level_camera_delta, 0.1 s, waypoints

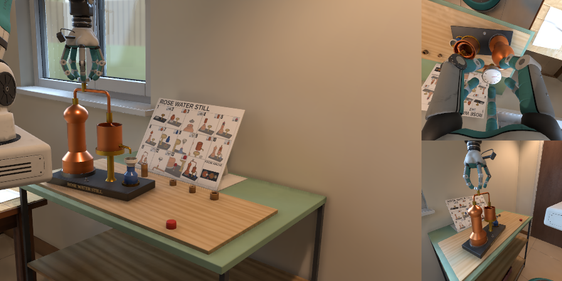R -404 115 1365, 0 100 0, -24 0 97, 56, tips 0 -36 147, 34 -11 146, 21 29 147, -21 29 147, -34 -11 147. Base. Camera 492, 1 23 97, 100 -3 0

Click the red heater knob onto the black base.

R499491499500501500501t500500500i500500500m500500500r500500500l500500500 B500500500
